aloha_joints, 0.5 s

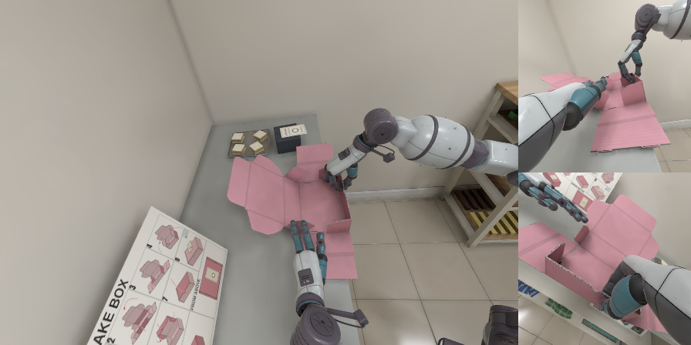R joints 25 20 -13 102 30 -81 -8, 651 -195 857, -8 -3 -100, 89 44 -9, 0, tips 21 50 153, 26 67 154, 6 67 154. L joints 35 42 -48 89 104 -32 -46, 646 100 825, 6 -51 -86, -63 65 -43, 35, tips 72 -128 92, 37 -177 119, 6 -189 126. Torso joints 562. Base. Camera 532 406 1549, 44 -57 -69, -87 -47 -17
[0.609, 0.730, -0.830, 1.547, 1.809, -0.566, -0.807, 0.29, 0.072, -0.128, 0.092, 0.037, -0.177, 0.119, 0.006, -0.189, 0.126, 0.428, 0.354, -0.228, 1.778, 0.517, -1.405, -0.140, 0.00, 0.021, 0.050, 0.153, 0.026, 0.067, 0.154, 0.006, 0.067, 0.154, 0.562, 0.000, 0.000, 0.000]

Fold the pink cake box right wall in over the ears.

[0.646, 0.633, -0.848, 1.449, 1.783, -0.581, -0.836, 0.29, 0.072, -0.128, 0.092, 0.038, -0.176, 0.120, 0.006, -0.189, 0.126, 0.429, 0.354, -0.229, 1.778, 0.514, -1.408, -0.139, 0.00, 0.027, 0.085, 0.135, 0.029, 0.044, 0.143, 0.007, 0.055, 0.148, 0.562, 0.000, 0.000, 0.000]
